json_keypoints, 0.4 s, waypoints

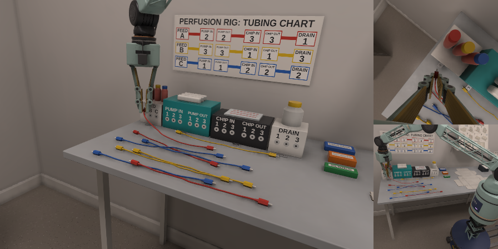R 927 -511 90, -1 0 -100, -86 -51 0, 11. Base. Camera 358 259 343, 42 -85 -32, -89 -46 6
{"arm": {"points": [928.0, -511.4, 209.9, 940.8, -503.0, 89.9, 913.9, -519.1, 90.0]}, "base": [0.0, 0.0, 0.000]}

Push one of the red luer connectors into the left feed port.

{"arm": {"points": [960.7, -514.5, 192.0, 974.0, -514.4, 72.0, 947.9, -515.2, 72.0]}, "base": [-0.1, -0.1, 0.000]}
